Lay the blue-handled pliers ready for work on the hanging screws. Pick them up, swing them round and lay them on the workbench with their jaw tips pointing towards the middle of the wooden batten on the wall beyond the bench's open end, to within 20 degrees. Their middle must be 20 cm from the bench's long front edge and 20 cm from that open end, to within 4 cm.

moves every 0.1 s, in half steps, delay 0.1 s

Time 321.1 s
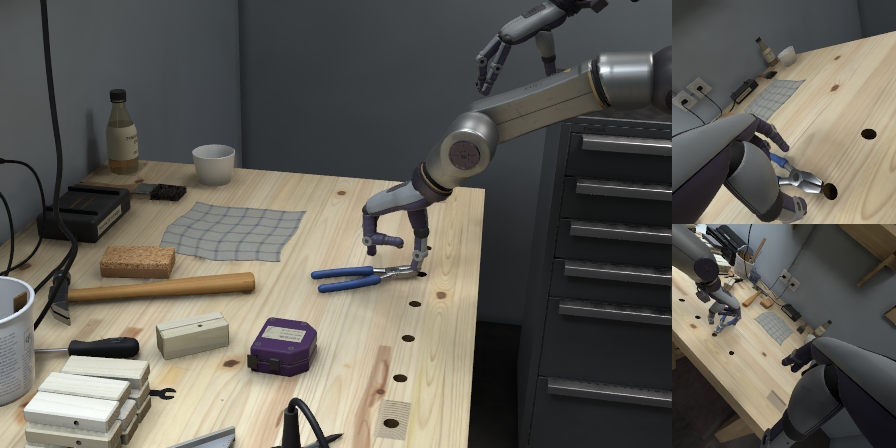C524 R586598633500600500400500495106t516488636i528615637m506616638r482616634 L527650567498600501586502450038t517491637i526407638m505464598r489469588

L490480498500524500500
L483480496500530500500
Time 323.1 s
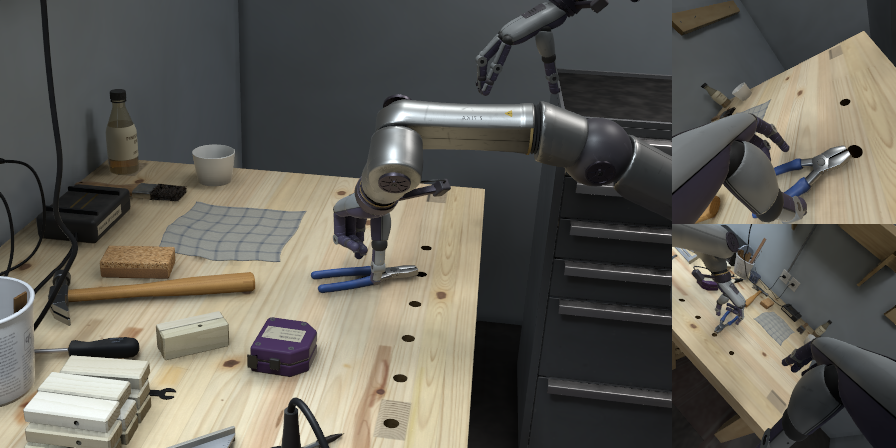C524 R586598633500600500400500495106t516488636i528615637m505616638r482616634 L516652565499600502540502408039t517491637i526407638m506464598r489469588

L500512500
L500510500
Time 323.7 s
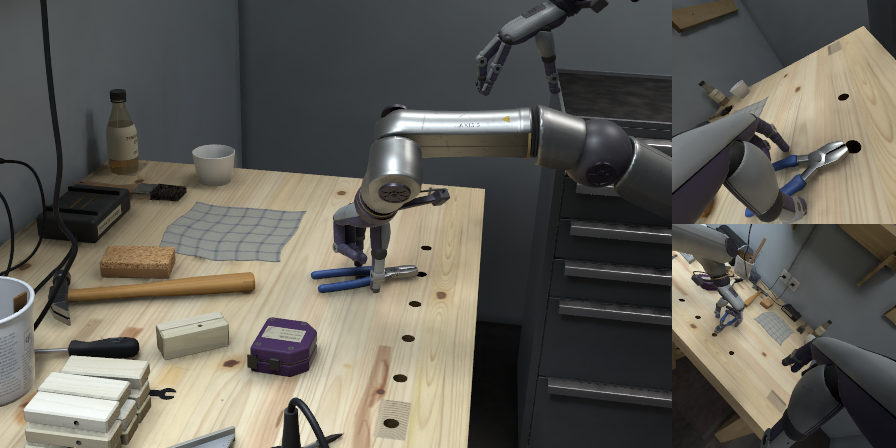C524 R586598633500600500400500495106t516488636i528615637m506616638r482616634 L516656565499600502540502408039t517491637i526407638m505464598r489469588

hold
hold
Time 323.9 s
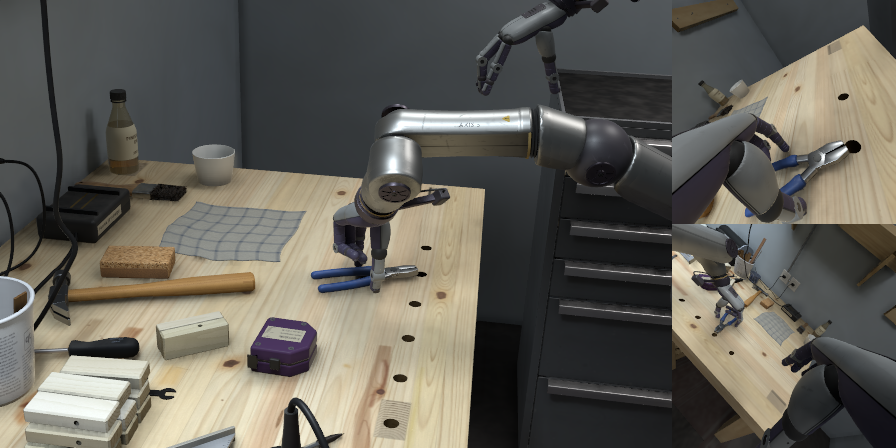C524 R586598633500600500400500495106t516488636i528615637m505616638r482616634 L516656565499600501540502408039t517491637i526407638m505464598r489469588

hold
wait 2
L500504500t500498500i500503500
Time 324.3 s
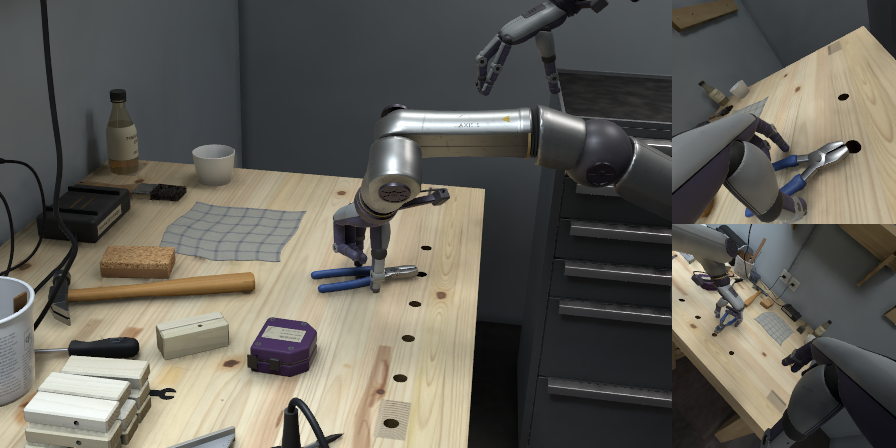C524 R586598633500600500400500495106t516488636i528615637m505616638r482616634 L516656565499600502540502408039t517491637i526407638m506464598r489469588

L500506500t500499500i500502500
Lt500492500i499508500m500501497r500501497
Lt501484499i499515498m500502495r500502495
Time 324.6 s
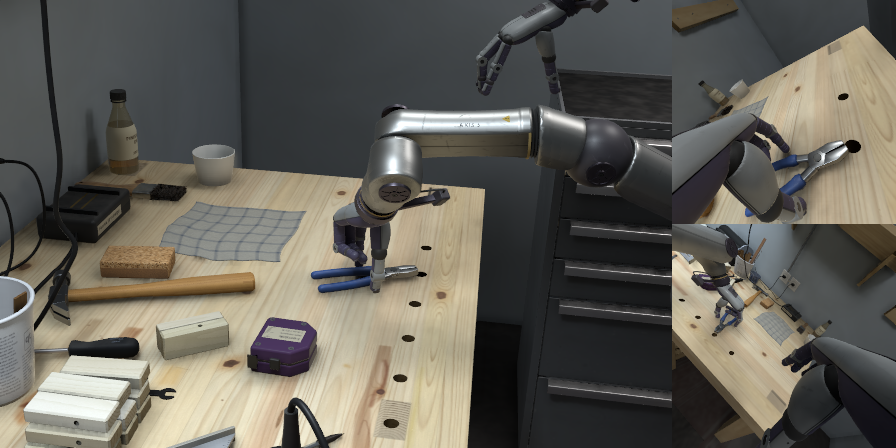C524 R586598633500600500400500495106t516488636i528615637m506616638r482616634 L516656564499600501540502408036t517490637i526411638m506464598r489470588

L498506501502500499500t501478498i498520497m500502495r500502495
Lt501478497i499518496m500502495r500501495
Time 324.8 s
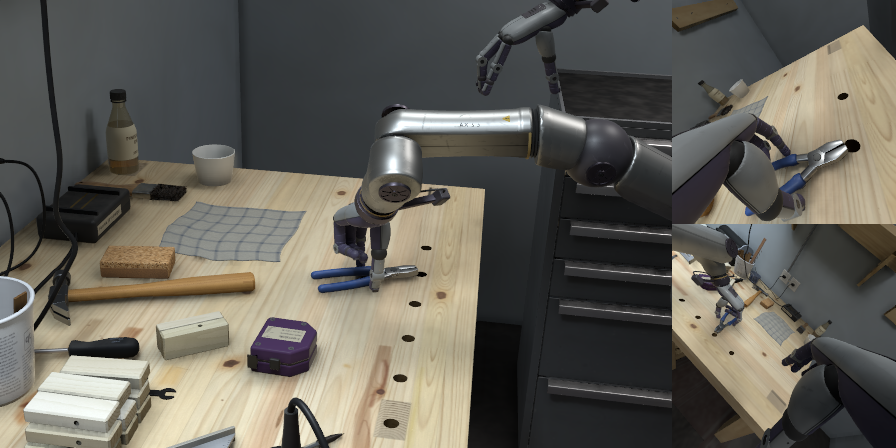C524 R586598633500600500400500495106t516488636i528615637m505616638r482616634 L516656564499600501540501408024t517483637i525419637m506465595r489471585

Lt501480497i499515497m500502495r500501495
Lt501480496i499516496m500502495r500501495
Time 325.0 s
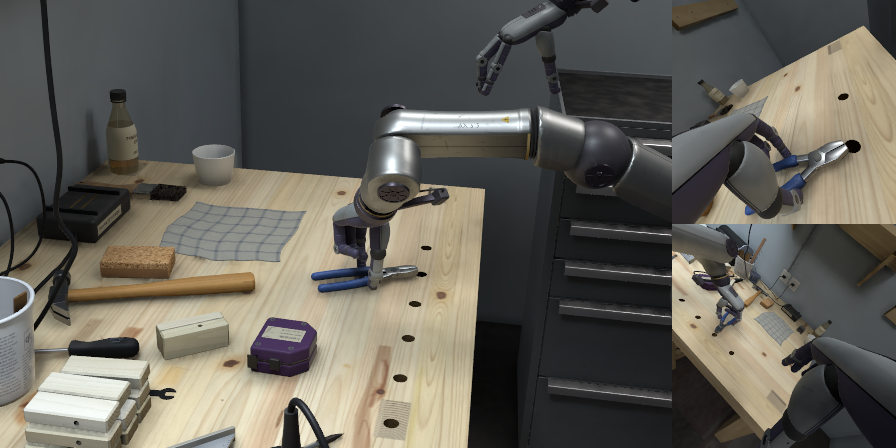C524 R586598633500600500400500495106t516488636i528615637m506616638r482616634 L516656564500600501540501409020t517481637i525422637m505466592r489471582

L498496501t501479496m500502495r500501495
L500484500i499517496m500501495r500501495
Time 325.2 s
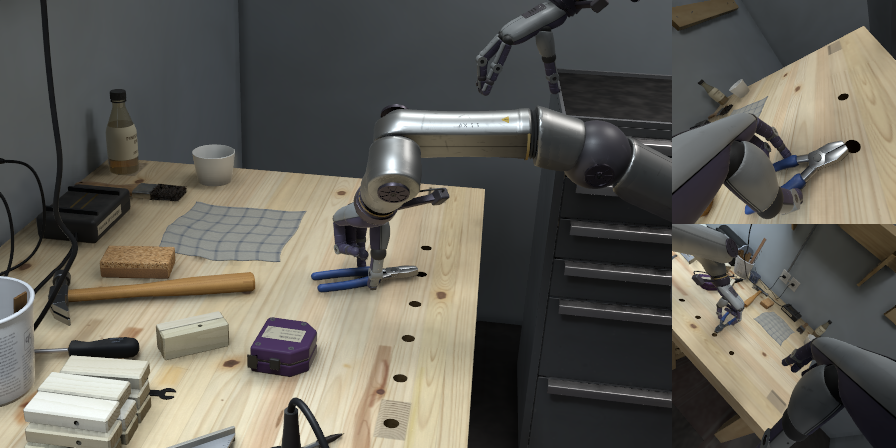C524 R586598633500600500400500495106t516488636i528615637m505616638r482616634 L516656564500600502540501409018t516480637i525422637m505468588r489472578

L500468500m500501495r500501495
L500460500t503481496m500501495r500500495
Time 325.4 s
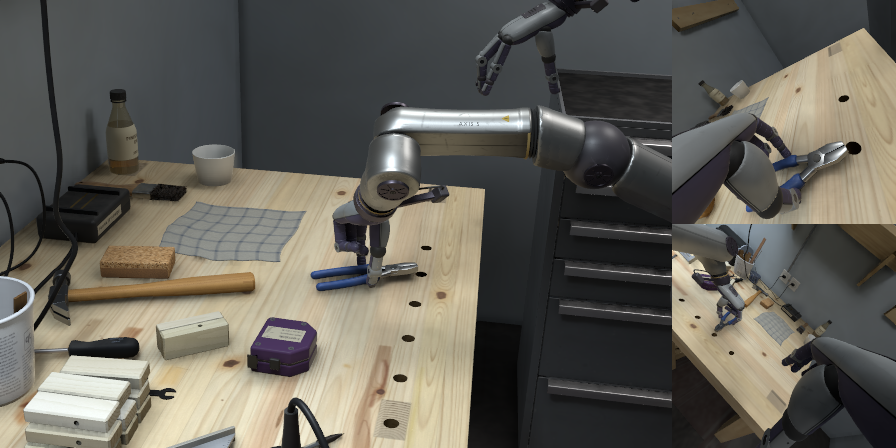C524 R586598633500600500400500495106t516488636i528615637m506616638r482616634 L516653564500600502540502408017t515479636i525421638m506469585r489473574

L498474501
Lm500500497r500499497
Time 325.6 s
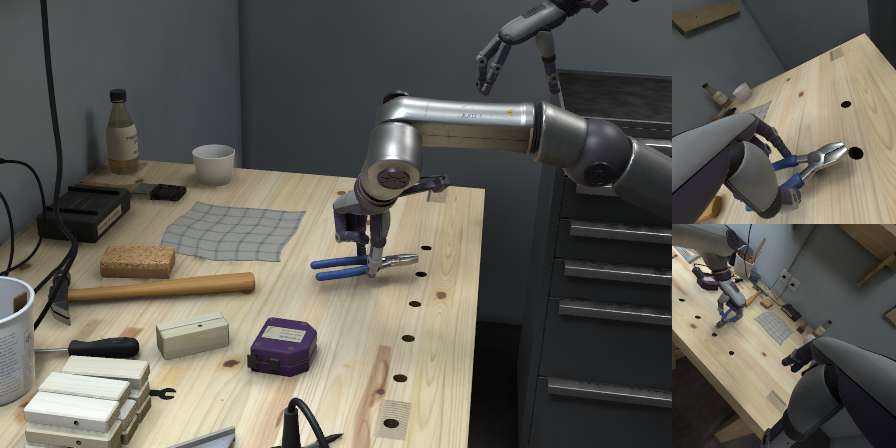C524 R586598633500600500400500495106t516488636i528615637m505616638r482616634 L516650564499600502540502409017t515479636i525421638m505469582r489473572

L501498502
Lt504482497i498519495m500499498
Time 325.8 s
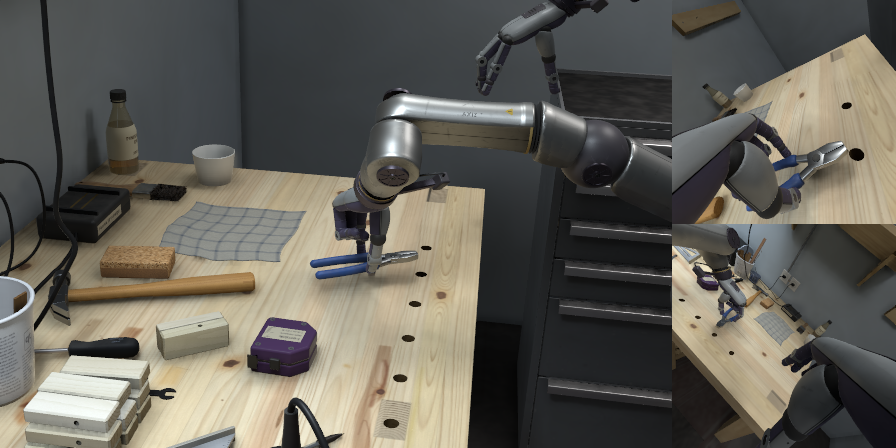C524 R586598633500600500400500495106t516488636i528615637m505616638r482616634 L516650565500600502540502409017t515479636i525421638m505469580r489472570

hold
R500500503
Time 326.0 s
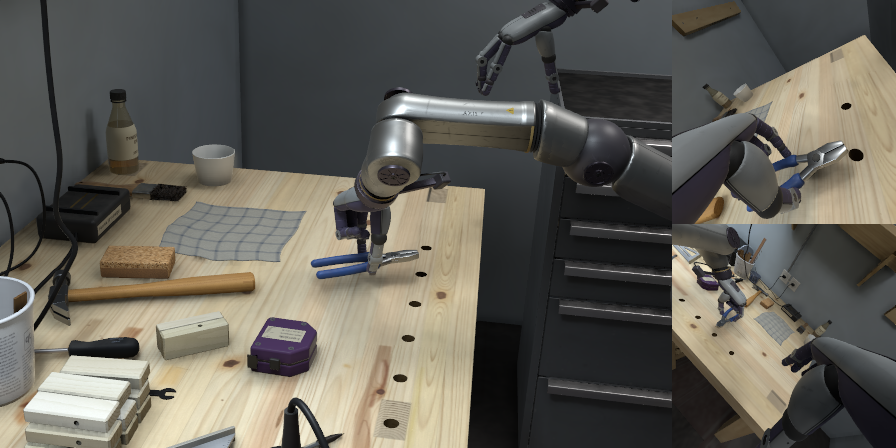C524 R586598633500600500400500495106t516488636i528615637m506616638r482616634 L516650565500600502540502409017t515479637i525421638m506469580r489472570

R507500518500502500500 L500496500500494500500
R514500535500504500500 L498494501497486500500
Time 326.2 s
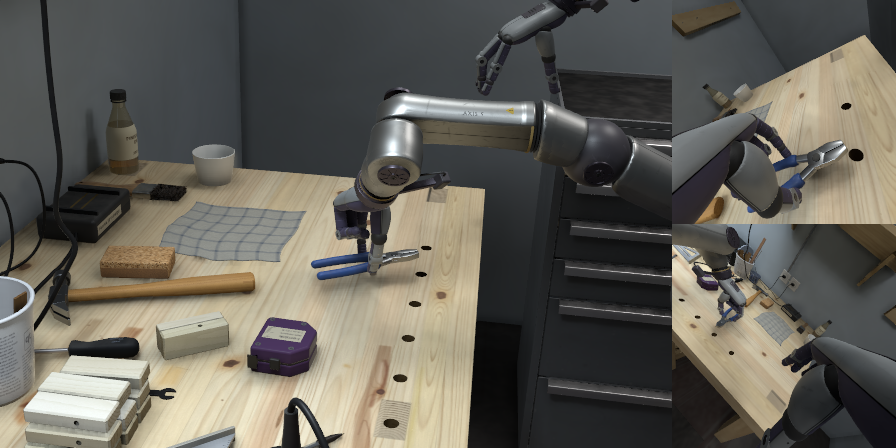C524 R586598635501600500400501495106t516488636i528615637m505616638r482616634 L516650565500600502542502409018t516479637i525422638m505468579r489472570

R524500556500506500500 L500490506497478500500
R530500569499508498500 L501488510497472500500
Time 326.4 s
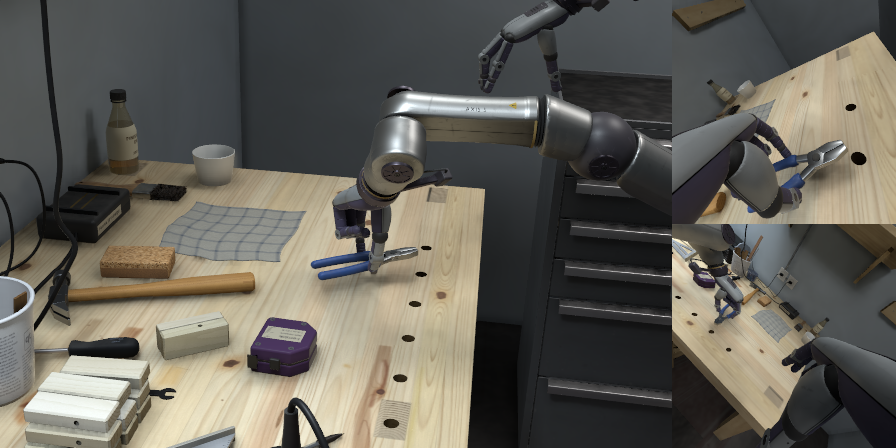C524 R588598639500600500400500497106t516488636i528615637m506616638r482616634 L516649565500600501547501412018t516479637i525422638m506468579r489472570

R537500579499510498500 L505488515497468500500
R536500585502512499500 L503490519497466500500
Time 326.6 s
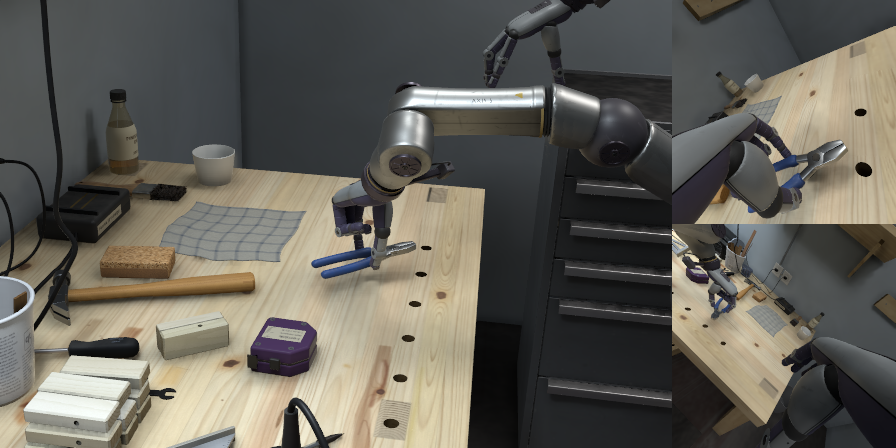C524 R591598647501600500400501500106t516488636i528615637m506616638r482616634 L516648566500600500556500417018t516479637i525422638m505468579r489472570

R534500579503510500500 L504490526497464500500
R529500565501508502500 L505490530496464501500
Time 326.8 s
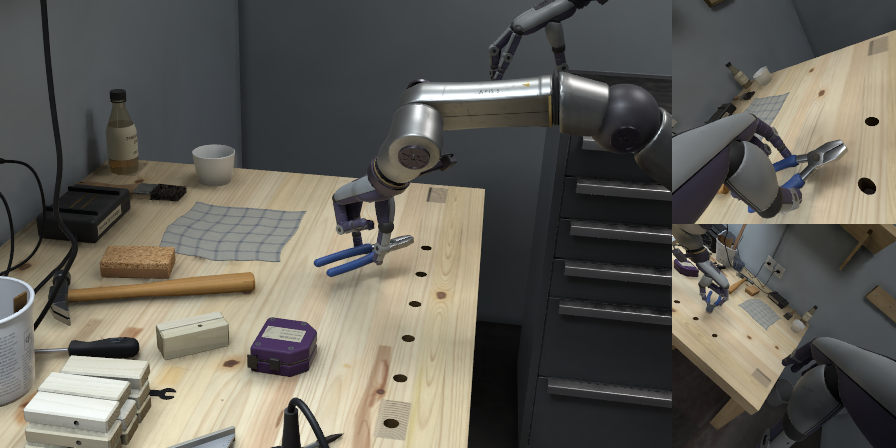C524 R596598658501600500400501505106t516488636i528615637m506616638r482616634 L517647569501600499569499428018t516479637i525422638m505468579r489472570

R522500547500508500500 L505492533497468503500
R514500535500506500500 L506494534500472503500
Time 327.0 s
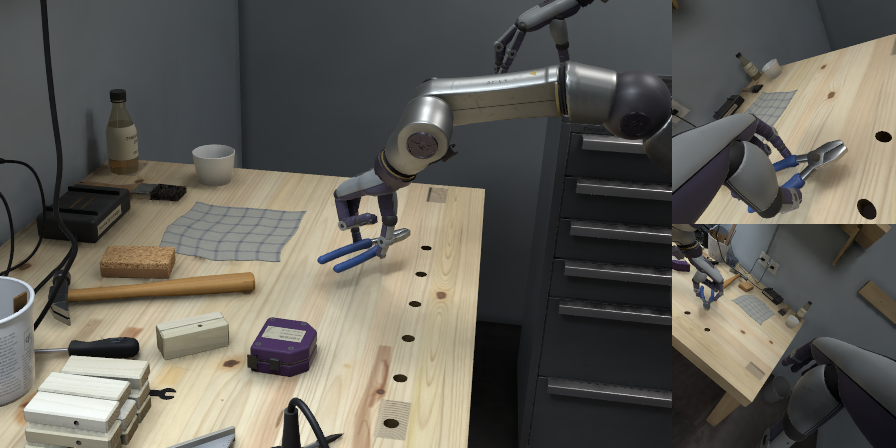C524 R598598662500600500400500507106t516488636i528615637m506616638r482616634 L517646572500600498576499435018t516479637i525422638m506468579r489472570

R509502519 L504496536501474502500
L503496534502474499500t504481496m500500499
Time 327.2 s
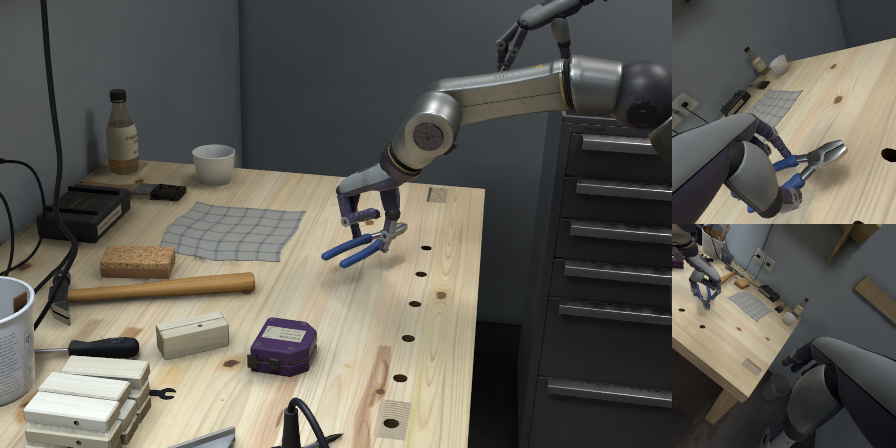C524 R600598666500600500400500509106t516488636i528615637m505616638r482616634 L518646575500600498582499443018t516479637i525422638m506468579r489472570

L503498534502476499500
L504498536502478499500
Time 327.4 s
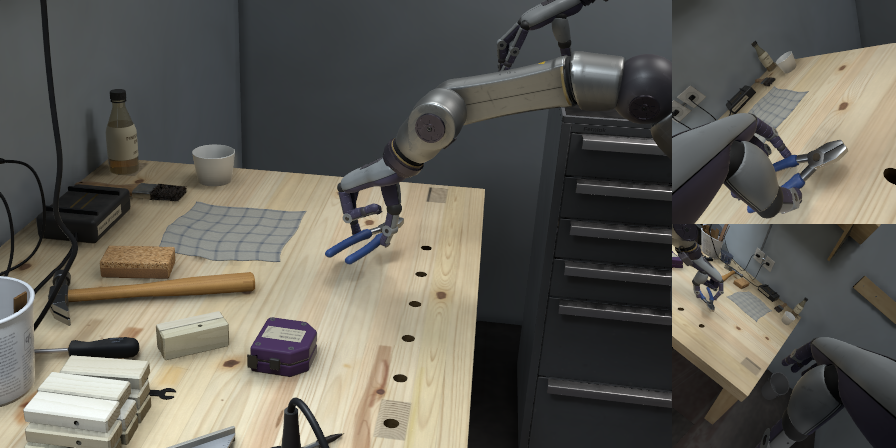C524 R600599666500600500400500509106t516488636i528615637m506616638r482616634 L518645580500600499588499453018t517479637i525422638m506468579r489472570

L506498537502478499500
L504498539502478499500
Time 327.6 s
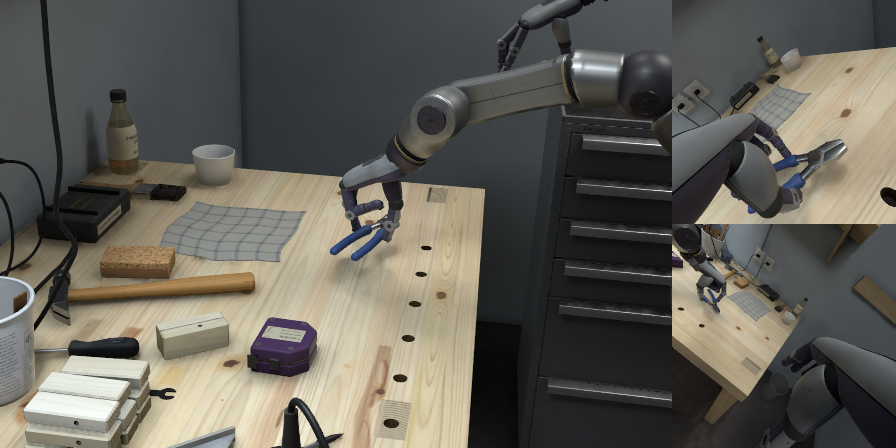C524 R600599666500600500400500509106t516488636i528615637m505616638r482616634 L519645584501600500592499460018t517479637i525422638m505468578r489472570

L504500536502478499500
L503500537502478499500
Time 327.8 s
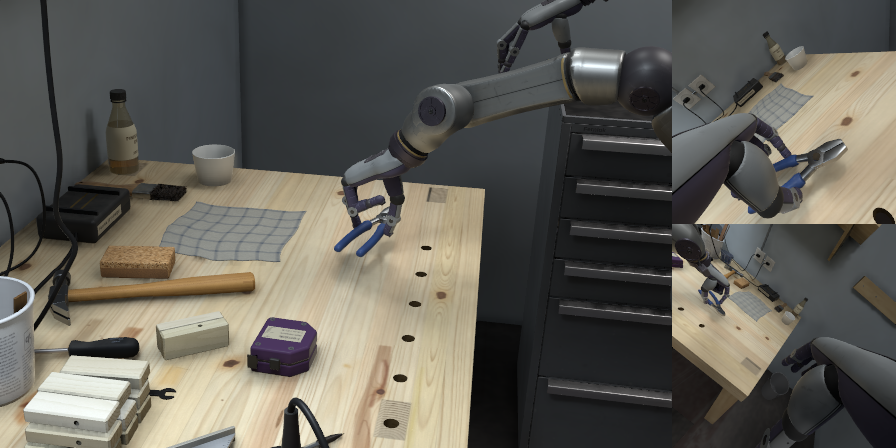C524 R600599666500600500400500509106t516488636i528615637m505616638r482616634 L519645587502600500594499466018t517479637i525422638m505468578r489472570

L504500539500478500500
L506502540499476498500
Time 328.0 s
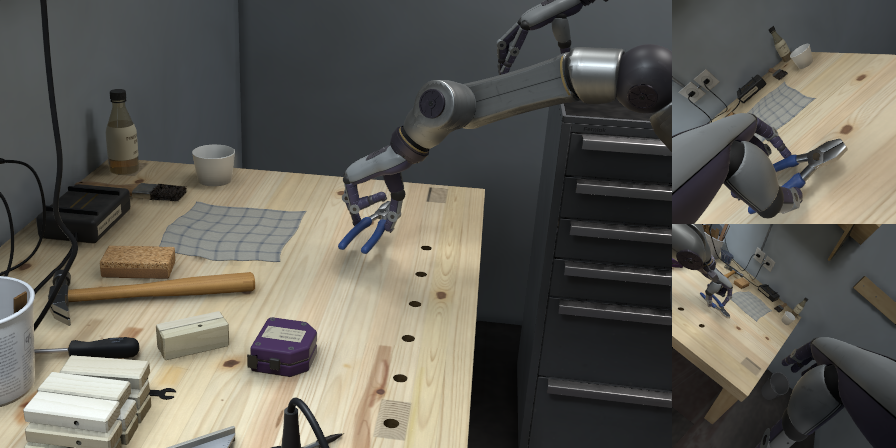C524 R600599666500600500400500509106t516488636i528615637m505616638r482616634 L520645593502600501597498475018t517479637i525422638m506468578r489472570

L507502542499474498500
L505504543500472500500
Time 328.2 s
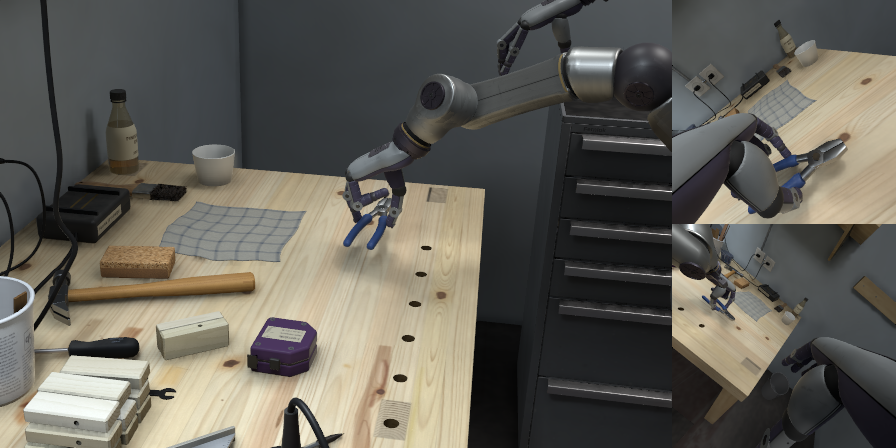C524 R600599666500600500400500509106t516488636i528615637m506616638r482616634 L521646597503600501599497485018t517479637i525422638m505468578r489472570

L505504546500470500500
L508506549498466501500
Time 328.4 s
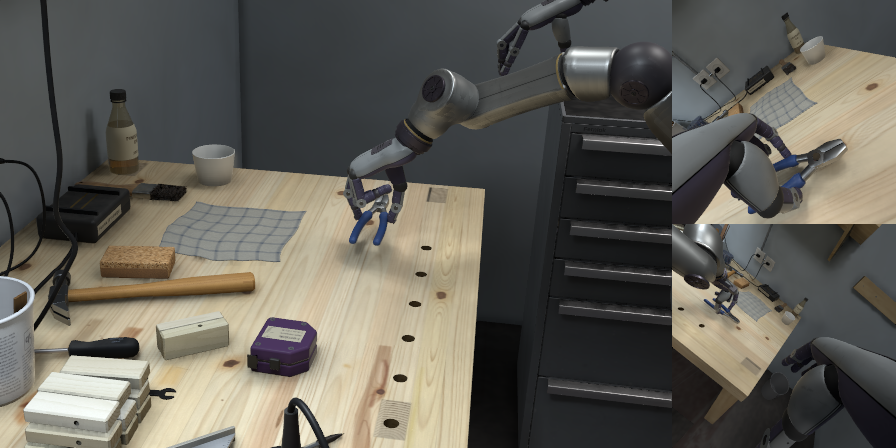C524 R600599666500600500400500509106t516488636i528615637m506616638r482616634 L521647602503600501600497496018t517479637i525422638m505468578r489472570

L508506549497466503500
L507508547498466504500
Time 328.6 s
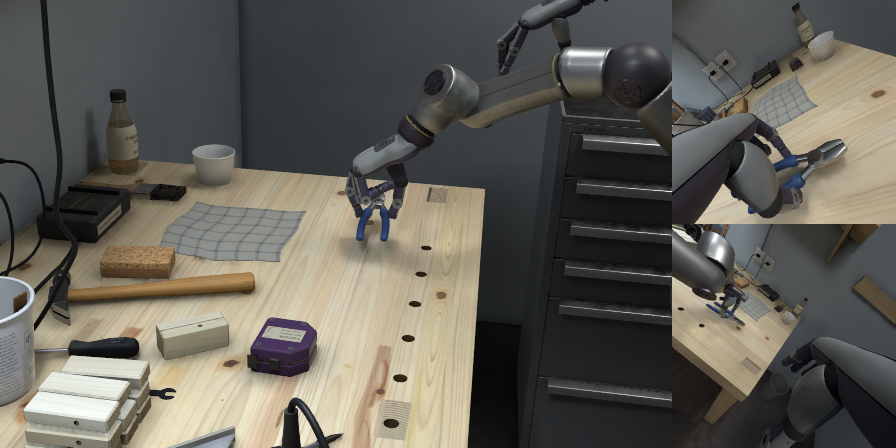C524 R600599666500600500400500509106t516488636i528615637m506616638r482616634 L522647607502600500600498509018t517479637i525422638m506468578r489472570

L507508547498464504500
L507508544498464504500
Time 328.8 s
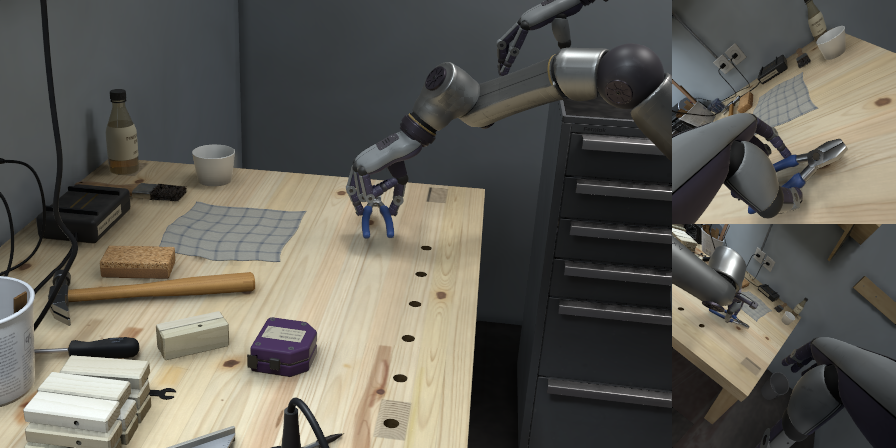C524 R600599666500600500400500509106t516488636i528615637m505616638r482616634 L523648611500600500598500519018t517479637i525422638m505468578r489472570

L507510539498464504500
L506512534500464503500
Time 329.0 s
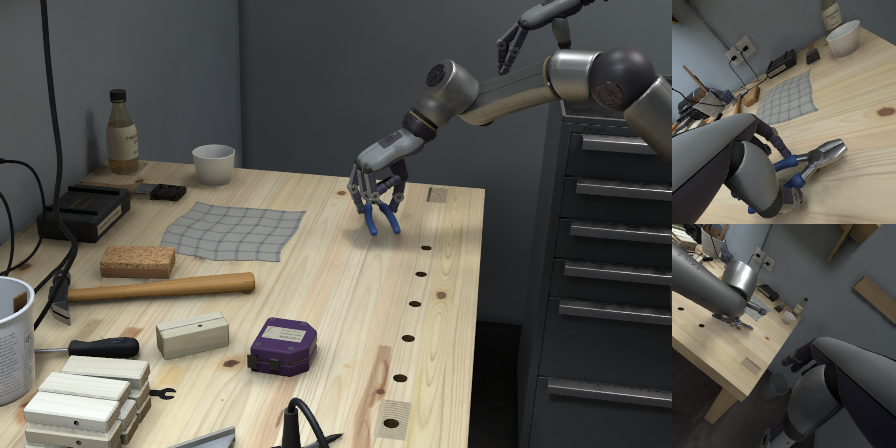C524 R600599666500600500400500509106t516488636i528615637m506616638r482616634 L523649616499600500595501532018t517479637i525422638m506468578r489472570

L505514533498464501500
L504514526498466501500
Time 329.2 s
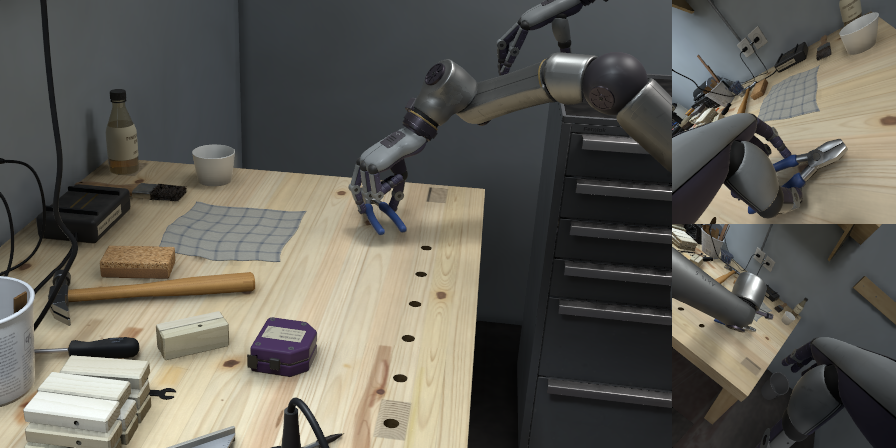C524 R600599666500600500400500509106t516488636i528615637m506616638r482616634 L524651620498600499588502548018t517479637i525422638m506468578r489472570

L504512520500468500500
L502510511500472500500
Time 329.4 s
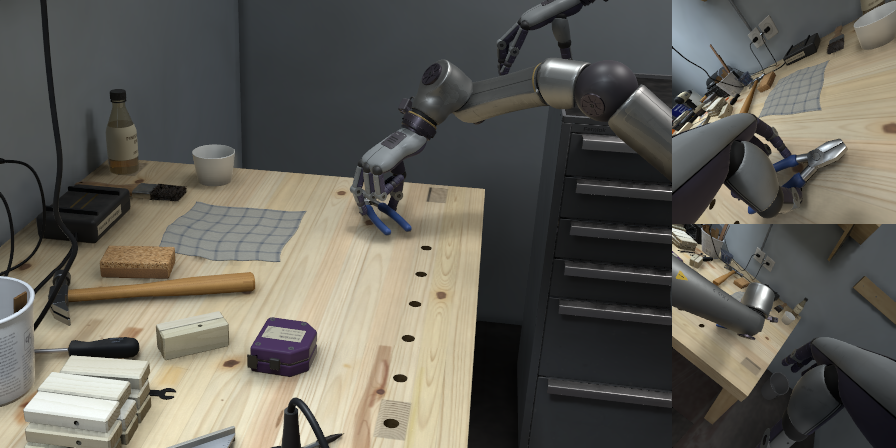C524 R600599666500600500400500509106t516488636i528615637m505616638r482616634 L524652622498600499583502556018t517479637i525422638m505468578r489472570

L504510507500480500500
L501508502500486500500
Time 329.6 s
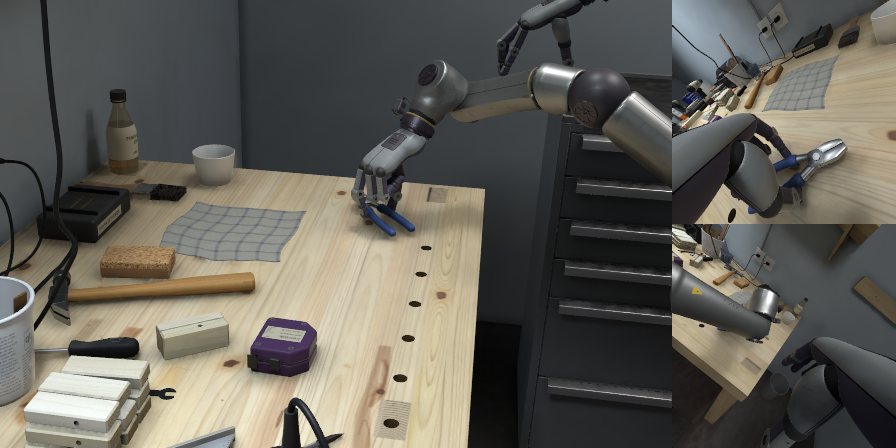C524 R600599666500600500400500509106t516488636i528615637m505616638r482616634 L525653623498600499576502565018t517479637i525422638m505468578r489472570

L500510500499492498500
L500510500
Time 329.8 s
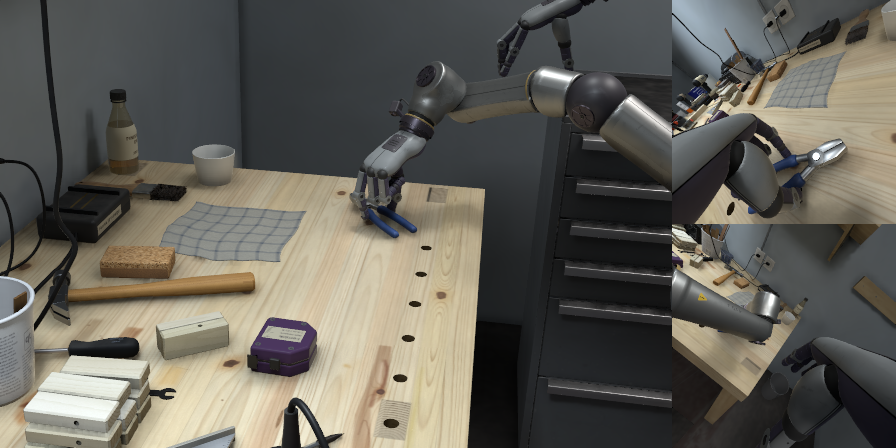C524 R600599666500600500400500509106t516488636i528615637m505616638r482616634 L525654623498600499574502567018t517479637i525422638m506468578r489472570

L500510500
L500506500
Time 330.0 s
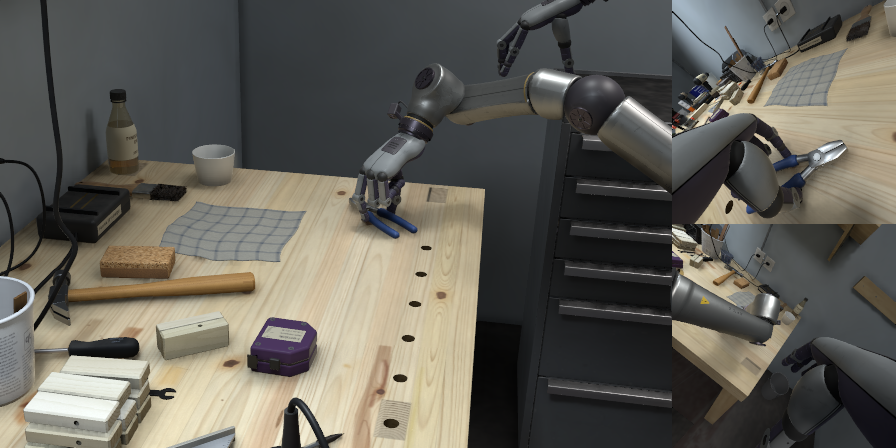C524 R600599666500600500400500509106t516488636i528615637m506616638r482616634 L525656623499600499574502567018t517479637i525422638m506468578r489472570

L500504500
L500504500500500500500
hold
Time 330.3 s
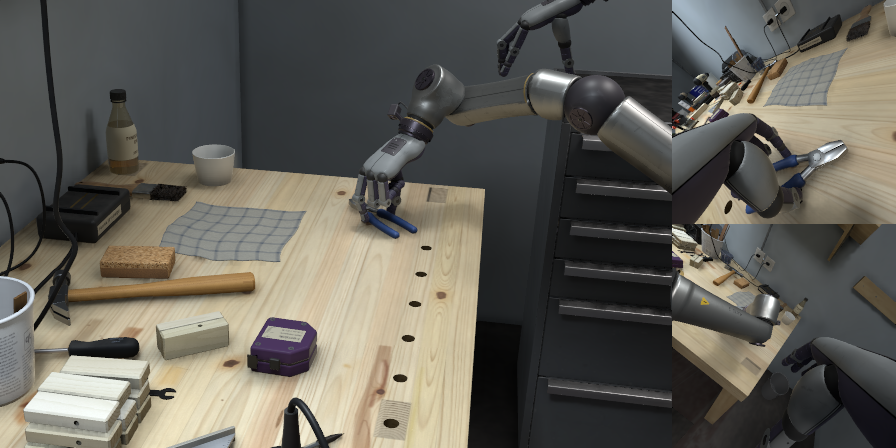C524 R600599666500600500400500509106t516488636i528615637m505616638r482616634 L525656623498600499574502567018t517479637i525422638m505468578r489472570

hold
L500498500
hold
L500500500
hold
Lt502488498i499511497
Lt500498500i500502500
Lt500501500i500499500
Lt500501500i500499500
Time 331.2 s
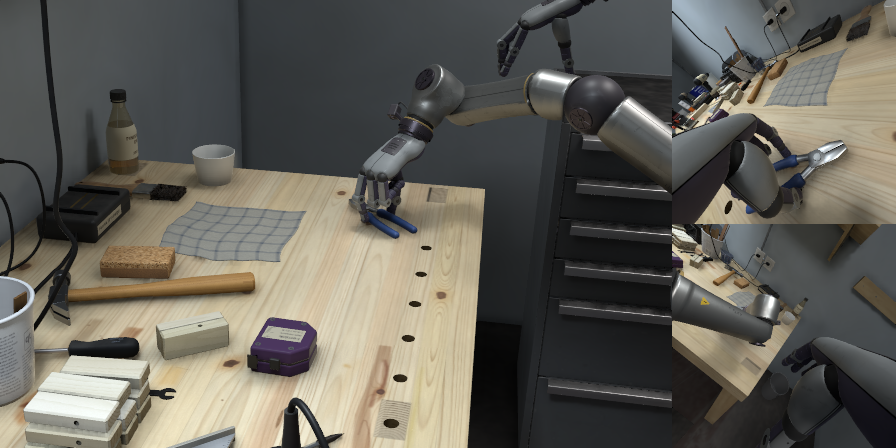C524 R600599666500600500400500509106t516488636i528615637m505616638r482616634 L525656623498600499574502567020t517481637i525420638m506468578r489472570

L500502500t500502500i500498500
Lt500502500i500498500
Lt500507500i501492500m500499506r500500506
Lt500509500i501491500m500498510r500499510
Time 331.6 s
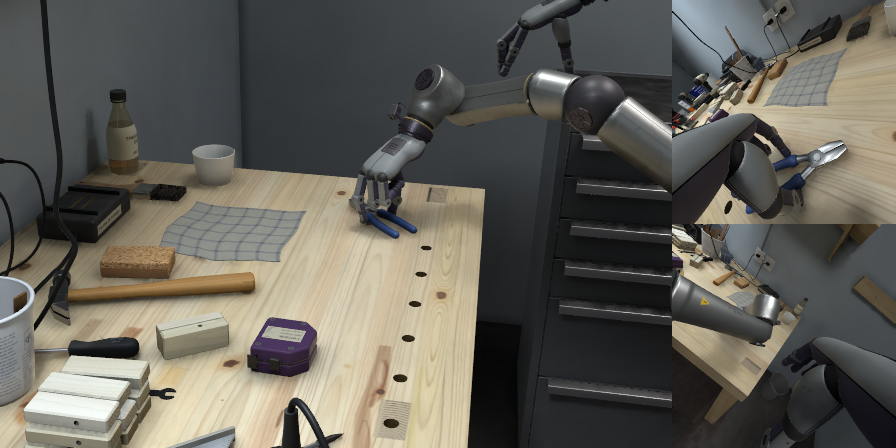C524 R600599666500600500400500509106t516488636i528615637m505616638r482616634 L525656623498600499574502567022t517482637i525418638m506468578r489472570

Lt500508500m500498510r500499510
Lt500505499m500497510r500498510
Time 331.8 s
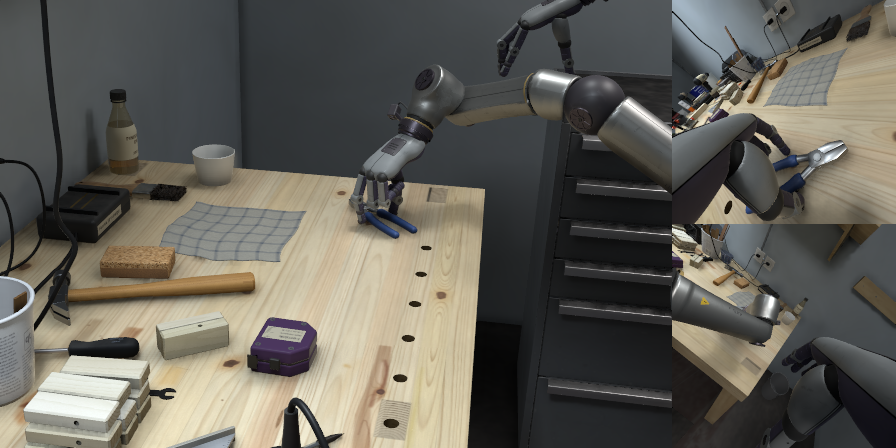C524 R600599666500600500400500509106t516488636i528615637m506616638r482616634 L525656623498600499574502567033t517489637i526411638m506467586r489472578

Lt500501500m500497509r500498508
Lt500499500m500498508
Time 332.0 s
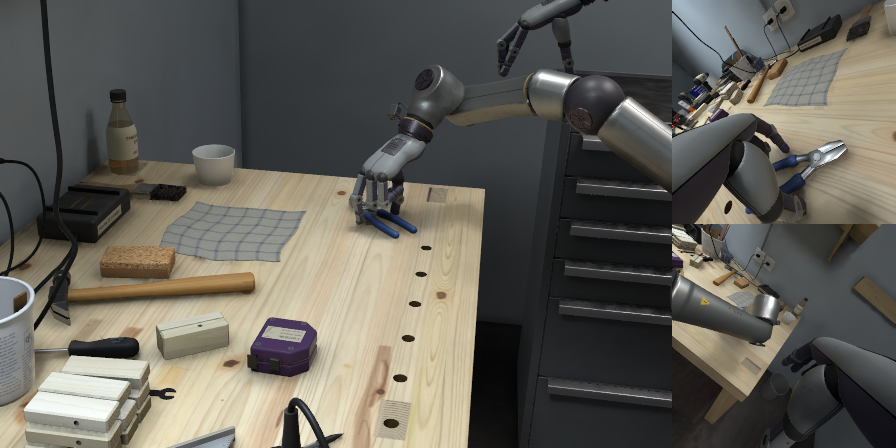C524 R600599666500600500400500509106t516488636i528615637m505616638r482616634 L525656623498600499574502567037t517491636i526410638m506465592r489471584

L500494500t500498500r500499503
L502482499t500498500
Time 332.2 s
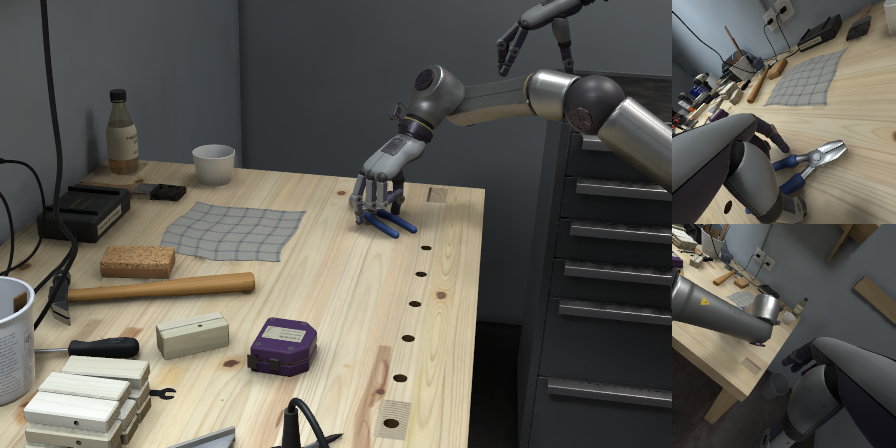C524 R600599666500600500400500509106t516488636i528615637m506616638r482616634 L525656623498600499574502567038t517491637i526410638m505464596r489470586

L505464496
L512446492
